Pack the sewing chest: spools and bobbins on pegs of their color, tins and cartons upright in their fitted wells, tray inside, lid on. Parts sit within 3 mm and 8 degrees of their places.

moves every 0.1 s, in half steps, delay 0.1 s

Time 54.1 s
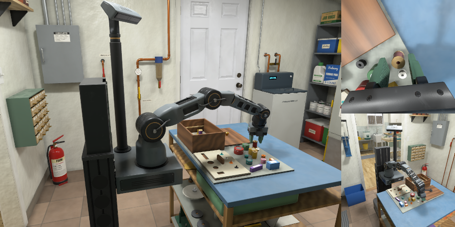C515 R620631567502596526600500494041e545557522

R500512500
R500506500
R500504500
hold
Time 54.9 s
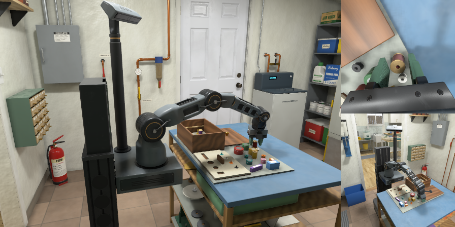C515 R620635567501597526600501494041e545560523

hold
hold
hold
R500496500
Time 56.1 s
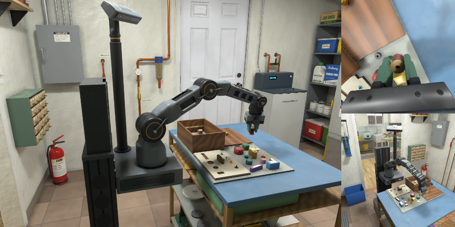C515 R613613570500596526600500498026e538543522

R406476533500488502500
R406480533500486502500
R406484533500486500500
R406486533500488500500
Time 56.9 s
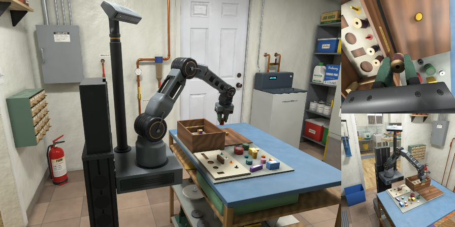C515 R572604585495597526599500517025e513520524

R410502532502488500500
R419516530500488502500
R444538520500492502500
R471556510500496500500
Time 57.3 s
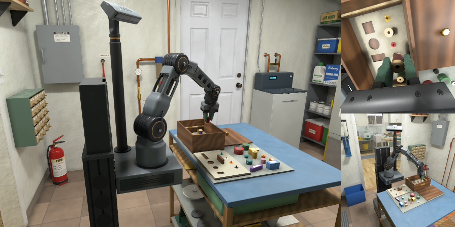C515 R552605592493596525597500526025e504516524

R491560504
R498554501
R500540500
R500524500
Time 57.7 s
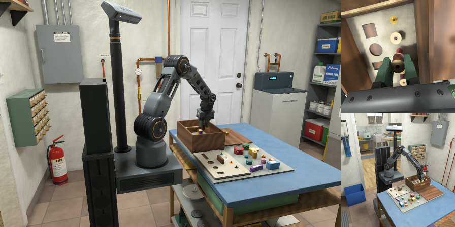C515 R548617594492597525596501528025e506519529

R500512500
hold
hold
hold
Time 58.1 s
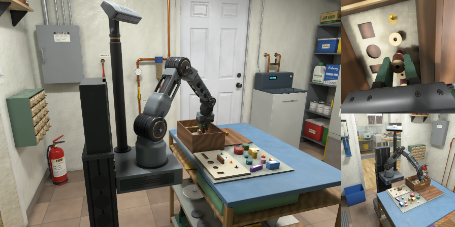C515 R548621593492597525596500528025e507520530

R500504500
R500508498
R500510498
R500510500502500500500
R500508500
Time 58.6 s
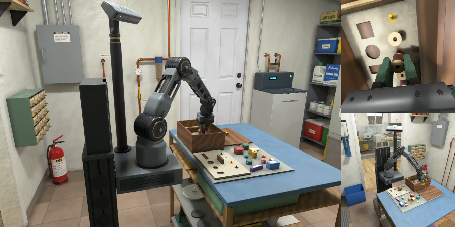C515 R548622593492597525596500528025e508521530

hold
hold
hold
R500510500
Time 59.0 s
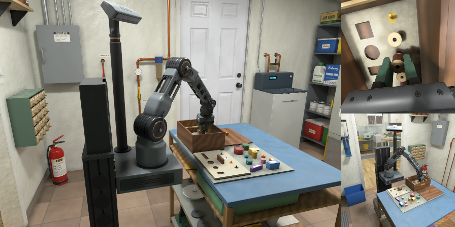C515 R548623593492596526596500528025e508521531

R500520500498500500500
R500526500
R500524500
R500518500
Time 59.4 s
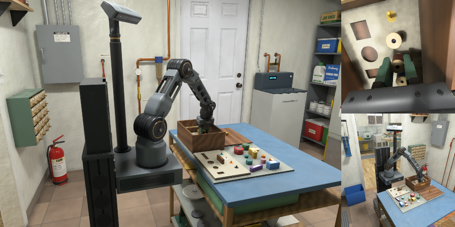C515 R548628593492597525596500528025e509523532

R500510500500500500512
R500504500
hold
hold
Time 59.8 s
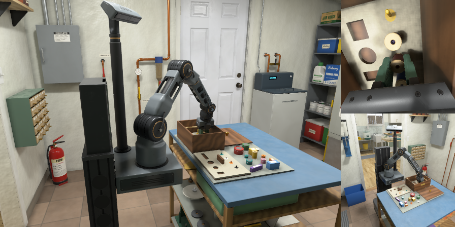C515 R548630593492597525596500528025e510524533

hold
hold
R500494500
R500470500
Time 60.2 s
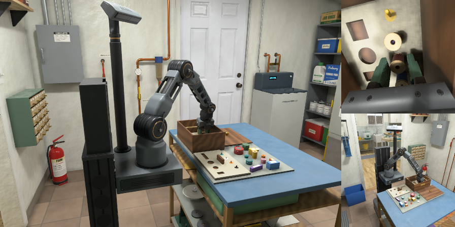C515 R548630593492597525596500528037e510524533

R500444500
R502424499
R508418494500500500504
R524428477
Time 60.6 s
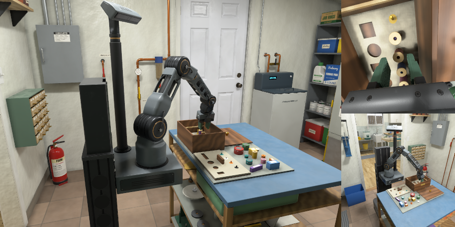C515 R549614593493596525596500528037e505518527

R543448457
R560472438
R570488428
R573502425
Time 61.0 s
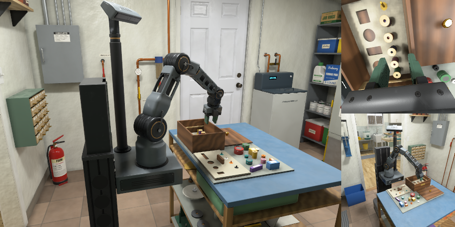C515 R559607582492596525596500528041e506516522

R573510425
R573514425
R576514423
R574514423
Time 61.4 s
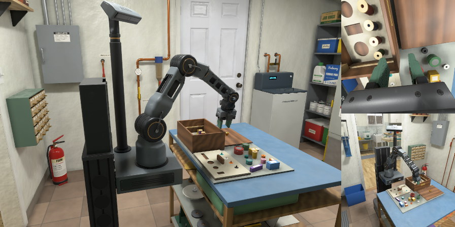C515 R575609565492596526596501528041e513518517

R573514425
R573514425
R575514425
R573516425
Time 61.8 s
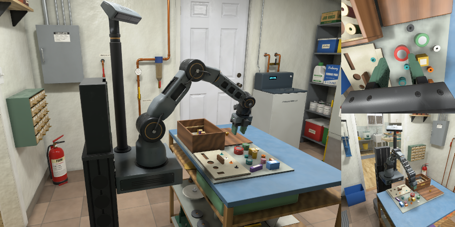C515 R591612548492596526596500528041e523523512

R571520426
R562528437
R551538450
R529548472
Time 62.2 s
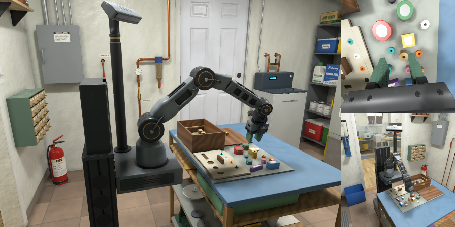C515 R607618532492596526596501528041e536533505

R511552490
R500540498
R500526500
R500512500
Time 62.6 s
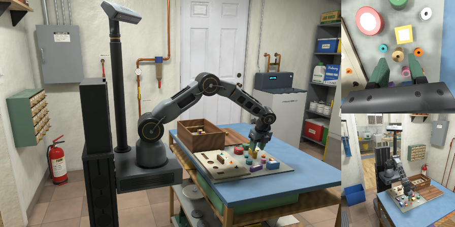C515 R609627530492596525596500528041e539537505

R500506500
hold
hold
hold
R500506500500498500500
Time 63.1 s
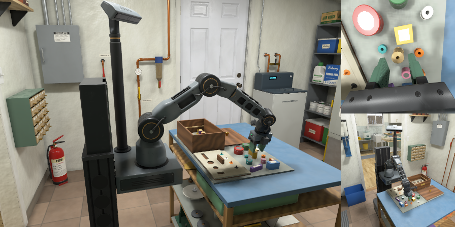C515 R609628530492596525596500528041e539538505

R500514500
R500520500
R500518500
R500514500
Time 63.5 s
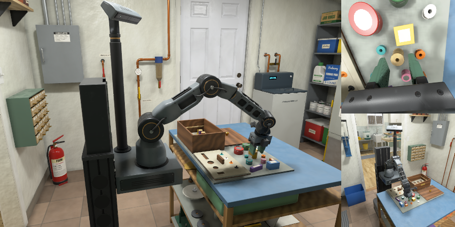C515 R609632530492596525596500529041e540540505

R500510500
hold
hold
R500500500500500500460
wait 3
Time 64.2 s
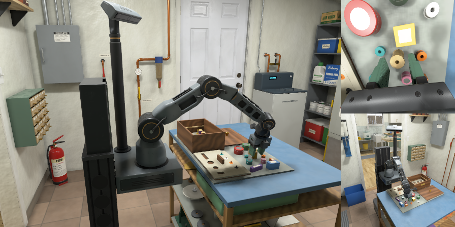C515 R609633530492596525596500529041e541540505

hold
hold
hold
hold
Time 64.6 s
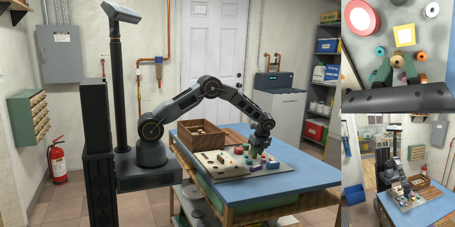C515 R609633530492596525596500529026e541540505

R500494500
R500470500
R500442500
R498424501
R494416507
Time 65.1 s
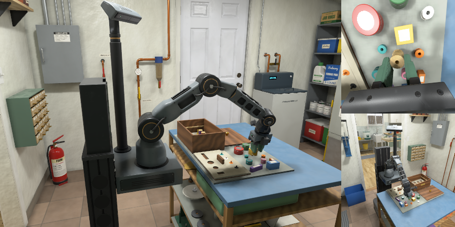C515 R609626530492596525596500529026e539537505

R479422526
R462436547
R448456564
R439468574
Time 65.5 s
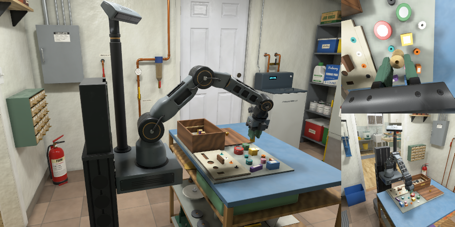C515 R604610536492596525596500529026e531529506

R436478581
R433486583
R434492581
R434492581
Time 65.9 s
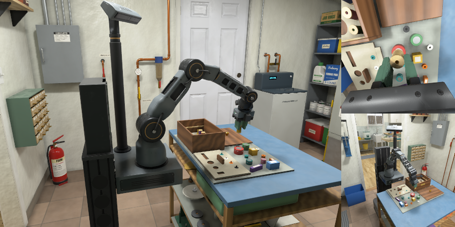C515 R590604554492597525596500529026e521522512

R432490580
R432492580
R434492581
R435492583
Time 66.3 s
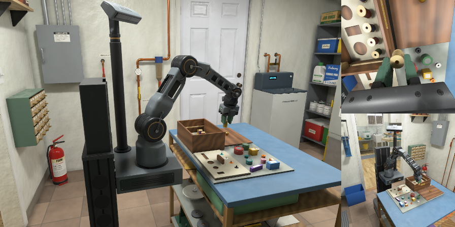C515 R575603572492597525596500529026e514518518

R433492583
R432492580
R434492581
R436494581
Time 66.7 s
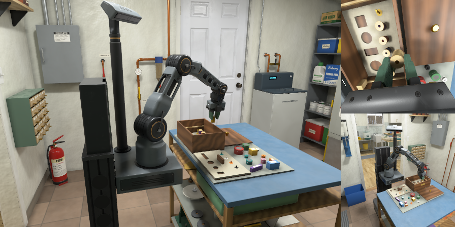C515 R558601593492597525596500529026e506518526

R436506579
R437518574
R454538555
R474554533
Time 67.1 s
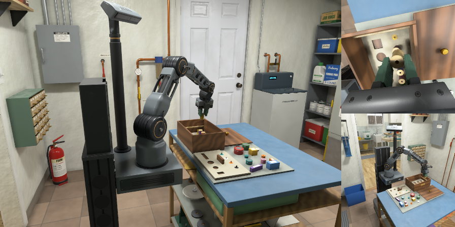C515 R546602608492597525596501529026e504520532

R490564514
R497562503
R500546500
R500528498
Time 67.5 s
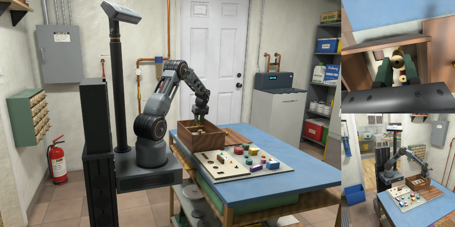C515 R542617613492597525596501529026e506526539

R500512498
R500504498
hold
hold
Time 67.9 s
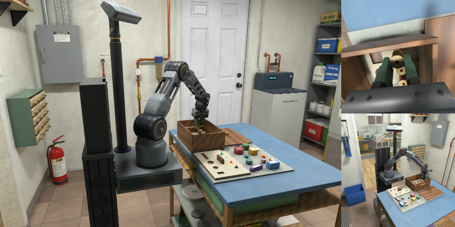C515 R542619612492597525596501529026e506526539

hold
R502504500
R502508500
R500512500
R500514500
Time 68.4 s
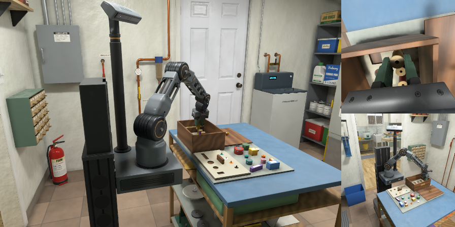C515 R542621613492597525596501529026e506527540

hold
R500502500
R500498498500500498500
hold
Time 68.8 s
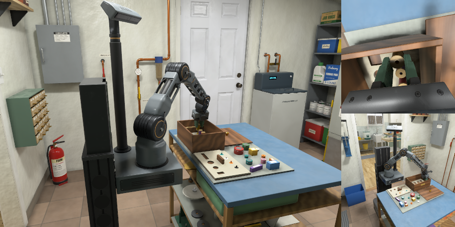C515 R542622613492597525596500529026e507527540

R500500500
R500502500
R500510500
R500520500
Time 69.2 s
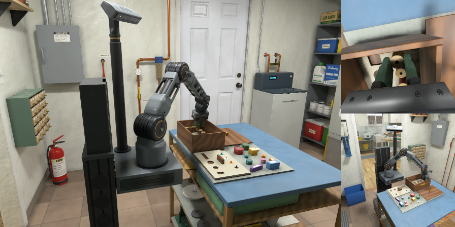C515 R542623612493597525596500529026e507527541

R500526500
R498526500
R500518500
R500510500500500500511
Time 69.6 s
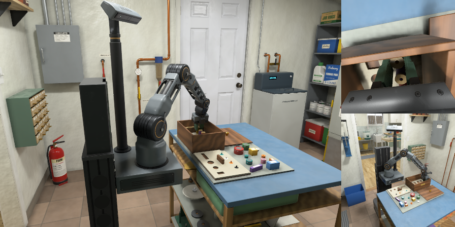C515 R542628612493597525596500529026e508529542

hold
hold
hold
hold
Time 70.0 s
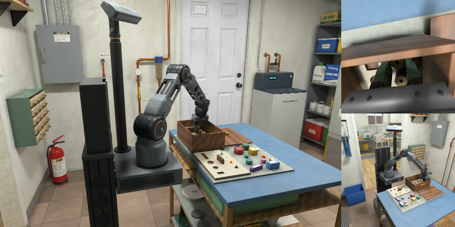C515 R542629612493597525596500529034e508530542

hold
R500496500
R500470500
R500442498
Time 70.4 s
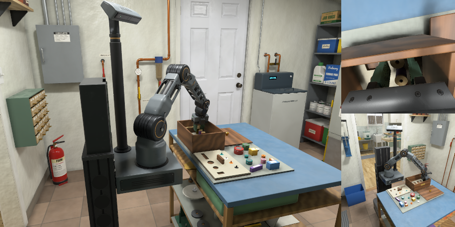C515 R542628612492597525596500529037e508530542

R505424495
R513424487498500500500
R535438467496500501500
R556458445494500499500
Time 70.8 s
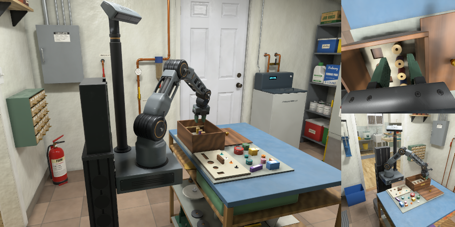C515 R546610609493597524596500529037e506523535

R572478431494500499500
R576490423492500498500
R578500422492500498500
R578504424492500498500
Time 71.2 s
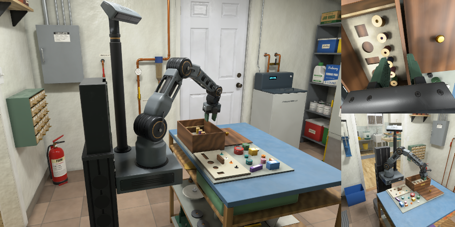C515 R560607594494598519596500529037e509521530

R578506424492500498500
R578504424493500496500
R578504422493500496500
R578506422492500498500
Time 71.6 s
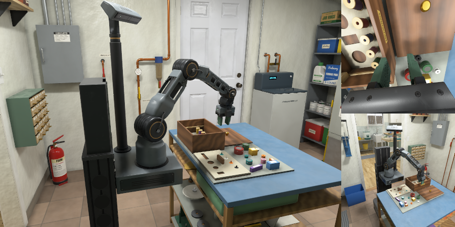C515 R580608575496599514596500529037e518524524

R578506424492502498500
R578504424493502496500
R578504424493500496500
R578506422492500498500
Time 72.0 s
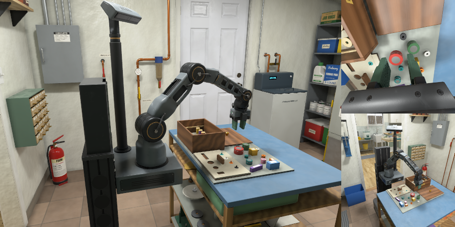C515 R595609560497600509596500528037e524527520

R578508424492500498500
R576514423493500496500
R573526427493500496500
R567540436493500496500
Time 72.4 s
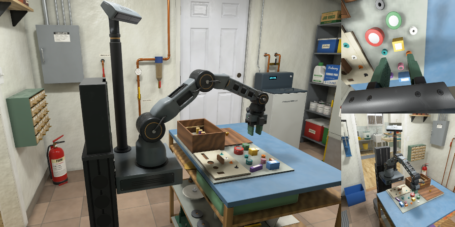C515 R614613540499600503596501528037e537538514

R547558456
R526572475496500499500
R510574492
R502568499
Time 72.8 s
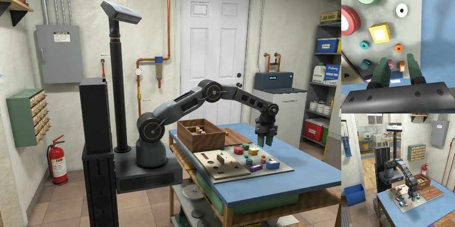C515 R621627534499600500596501528037e544548512

R500548500
R498528501
R498514501
R500508500
